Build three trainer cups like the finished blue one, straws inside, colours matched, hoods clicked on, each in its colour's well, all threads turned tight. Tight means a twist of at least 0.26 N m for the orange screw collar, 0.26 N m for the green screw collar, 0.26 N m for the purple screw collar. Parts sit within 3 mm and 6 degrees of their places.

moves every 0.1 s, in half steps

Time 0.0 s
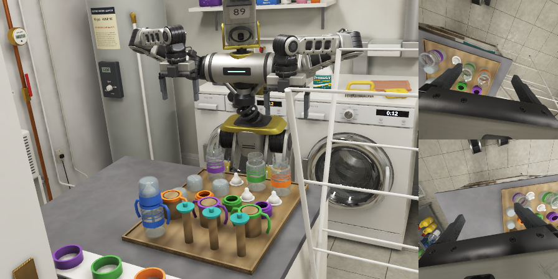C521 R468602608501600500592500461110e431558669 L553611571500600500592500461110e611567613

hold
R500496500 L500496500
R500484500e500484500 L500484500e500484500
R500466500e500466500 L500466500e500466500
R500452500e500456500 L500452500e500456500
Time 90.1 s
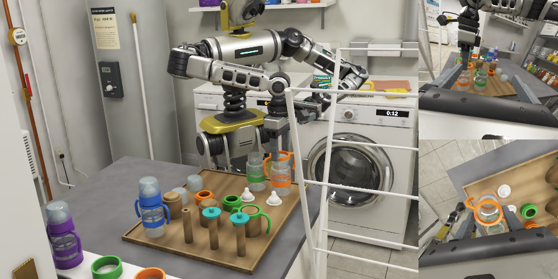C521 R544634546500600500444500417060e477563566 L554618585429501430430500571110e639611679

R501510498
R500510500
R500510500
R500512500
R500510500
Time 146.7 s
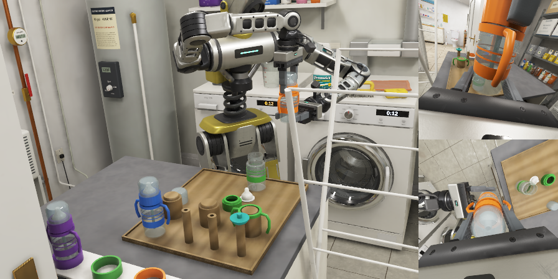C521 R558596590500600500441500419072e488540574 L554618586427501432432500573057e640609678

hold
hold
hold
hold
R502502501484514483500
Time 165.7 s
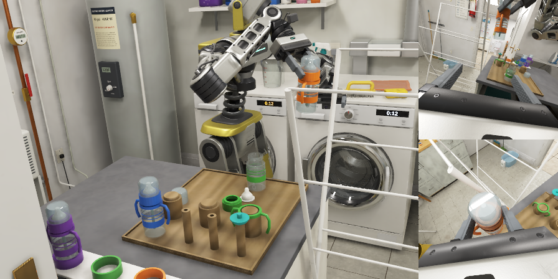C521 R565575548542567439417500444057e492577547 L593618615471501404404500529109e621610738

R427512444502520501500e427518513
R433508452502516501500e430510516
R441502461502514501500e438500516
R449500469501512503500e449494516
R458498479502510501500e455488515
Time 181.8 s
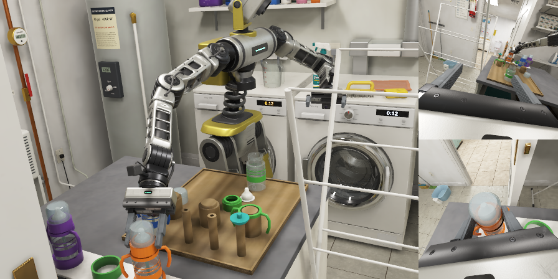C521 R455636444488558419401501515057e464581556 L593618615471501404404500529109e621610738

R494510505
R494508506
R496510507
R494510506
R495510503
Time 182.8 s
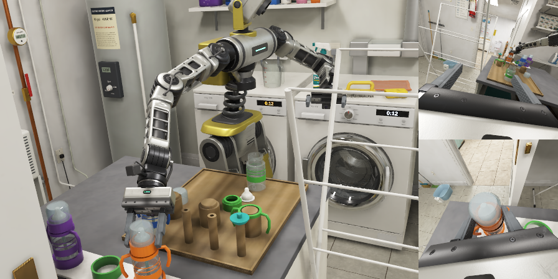C521 R455637444490558419401501513057e463580556 L593618615471501404404500529109e621610738

R498510506
hold
R499508504
R499508502506502502500
R499510502
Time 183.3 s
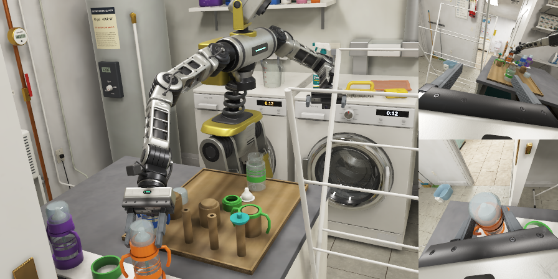C521 R455637444490557419401501513057e463580556 L593618615471501404404500529109e621610738

hold
R501510504
R500510506
R500510508
R501508509
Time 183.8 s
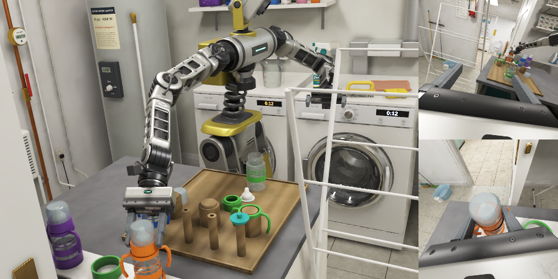C521 R455637445490557419401501513057e462579557 L593618615471501404404500529109e621610738

hold
R502510507
R504510508
R506510508
R506510506
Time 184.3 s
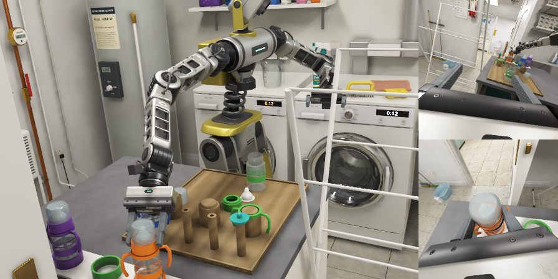C521 R455636445490557419401500513057e462579557 L593618615471501404404500529109e621610738

R507510504
R508510502
R508510500
R510510501
R513510500
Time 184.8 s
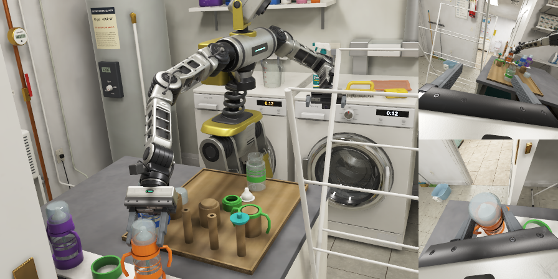C521 R456637445488558419401499514057e462579557 L593618615471501404404500529109e621610738

R513510500
R513510498
R514510496
R514510494
R513510493
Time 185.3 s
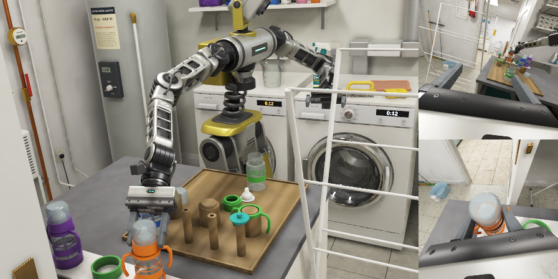C521 R456637445488559420401498514057e464580556 L593618615471501404404500529109e621610738

R513510493
R513510493
R511510493
R511510493
R511510493
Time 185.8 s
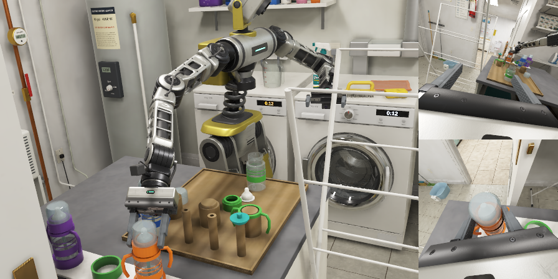C521 R456637444488559420401498514057e465581555 L593618615471501404404500529109e621610738

R510510495
R508510496
hold
R506510494
R504510495
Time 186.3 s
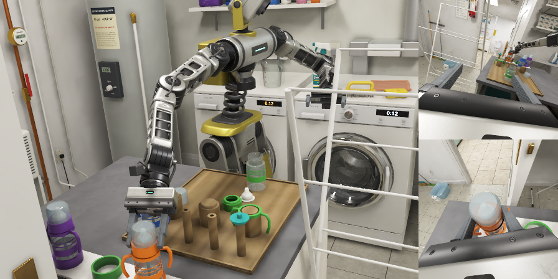C521 R456636443488559420401499514057e466582555 L593618615471501404404500529109e621610738

hold
R503510497
R501508496
R499510497
R498508499
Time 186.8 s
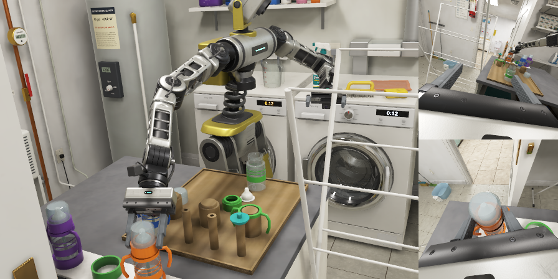C521 R455636443489559420401500513057e466582555 L593618615471501404404500529109e621610738

R496508499
R496510501
R496508501
R493508502
R491510503
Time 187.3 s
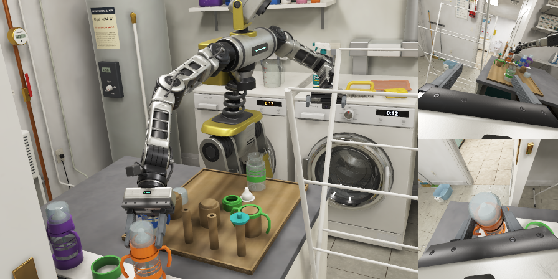C521 R455636443490558419401502513056e465581556 L593618615471501404404500529109e621610738

hold
R490508505
R490508505
R492510506
R491510508
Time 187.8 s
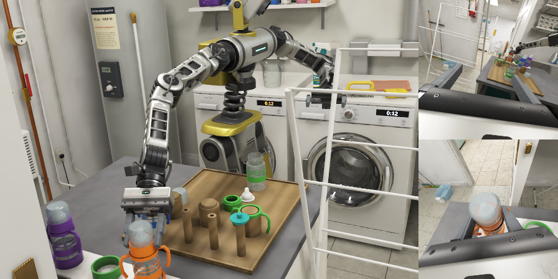C521 R455636444491557419401502513057e463580556 L594618615471501404404500529109e621610738

hold
R493508502505500506500
R494510500505498506500
R496510499505496504500
R496508499
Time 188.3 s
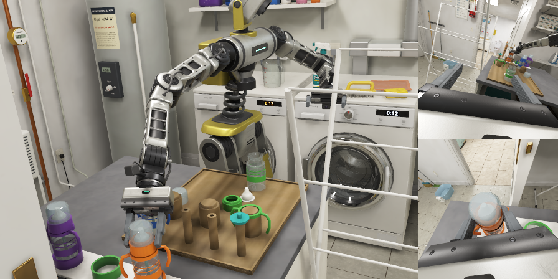C521 R455637444492558419401502511056e463581556 L594618615471501404404500529109e621610738

R498508499
R497510503
R496508505
R496508507
R496508507
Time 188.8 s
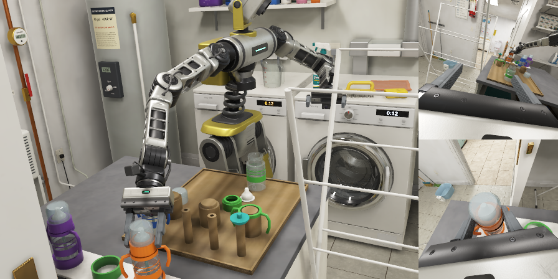C521 R455637444492557418401502511056e463580557 L593618615471501404404500529109e621610738

R497510510
R496510505505500504500
R497510501
hold
R497508501
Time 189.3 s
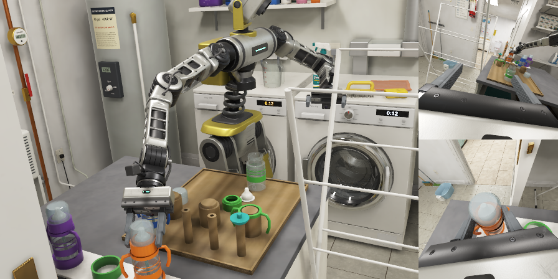C521 R455637445492558419401501510056e463580557 L593618615471501404404500529109e621610738

R497510501
hold
R498508506
R500508508
R500510508
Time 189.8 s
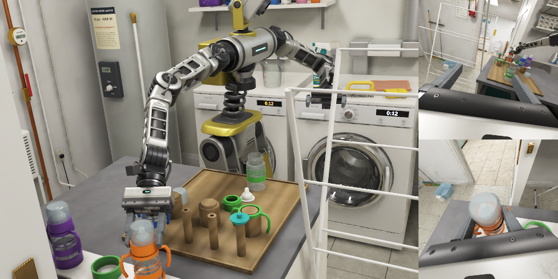C521 R455637445492557418401501510056e462579557 L593618615471501404404500529109e621610738

R501510511
hold
R504510508
R504510508
R505512506
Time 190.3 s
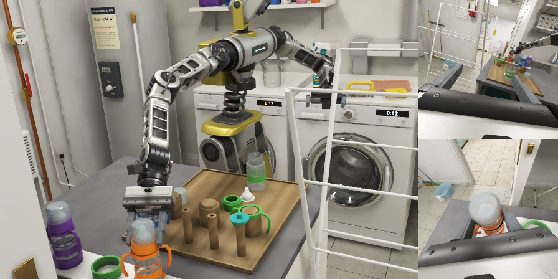C521 R455636445492557418401500510057e461578557 L593618615471501404404500529109e621610738

R505512506
R507510504
R510510503
R510510501
R510510501
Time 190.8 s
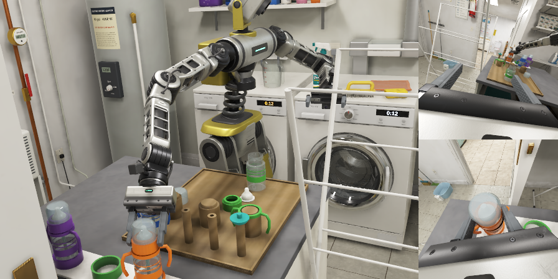C521 R456636445491558419401499511056e462579557 L593618615471501404404500529109e621610738

hold
hold
R500500500500500500500
hold
hold
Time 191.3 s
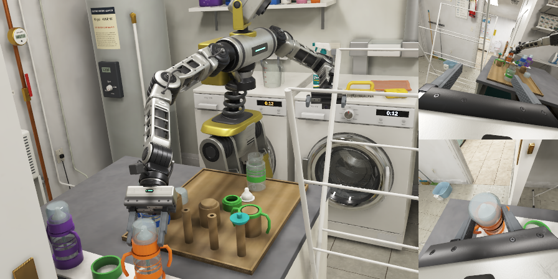C521 R456636445490558419401499511056e462578557 L593618615471501404404500529109e621610738

hold
R501502498500500500515
hold
hold
hold
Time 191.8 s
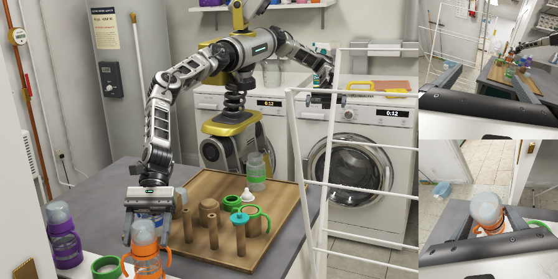C521 R456637445490558419401499511071e462579557 L593618614471501404404500529109e621610738

hold
hold
hold
hold
hold
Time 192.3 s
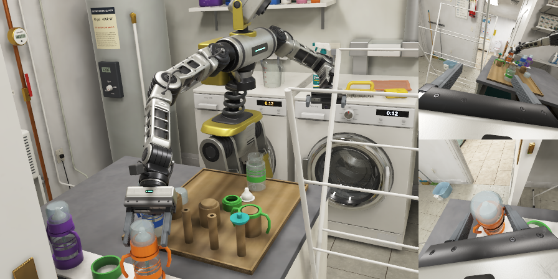C521 R456637445490558419401499511071e462579557 L593618615471501404404500529109e621610738

R506480502501500496500
R510456503502498494500
R510422507503494497500
R519406514505486497500
R541422529513466500500
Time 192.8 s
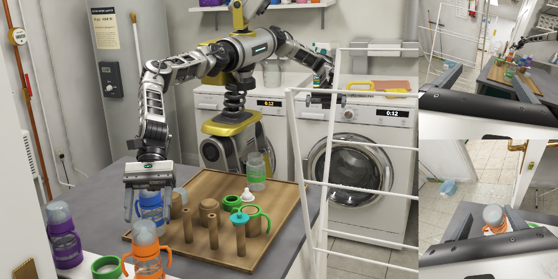C521 R460620447498561421400501503071e456570560 L593618615471501404404500529109e621610738

R565452545520448502500
R583474557524434503500
R597490572527420506500
R605500581529412513500
R606504585528408519500
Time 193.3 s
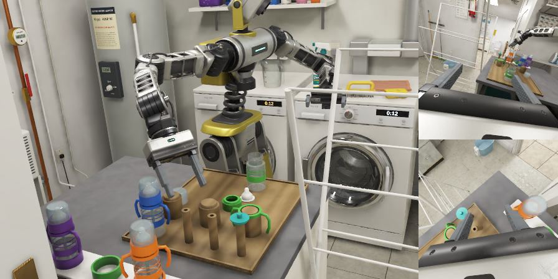C521 R483615466537579451420500439071e452566564 L593618615471501404404500529109e621610738

R603506586525408522500
R599506587521410525500
R595506586518410531500
R591504585511410533500
R588504582504410535500
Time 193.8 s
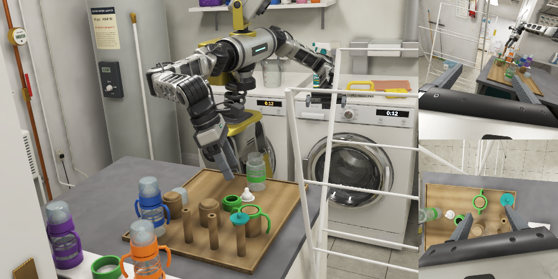C521 R509616488534594497492500400071e461573557 L593618614471501404404500529109e621610738

R587502577499412535500
R584502572494414534500e549516476
R582502567489416530500e543508482
R570500557488428526500
R552500543488446519500
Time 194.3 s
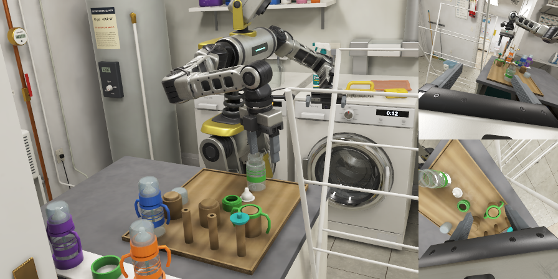C521 R529616506505600503562499421071e474577551 L593618615471501404404500529109e621610738

R533500527493466510500
R515500511497484503500
hold
hold
hold
B500500491
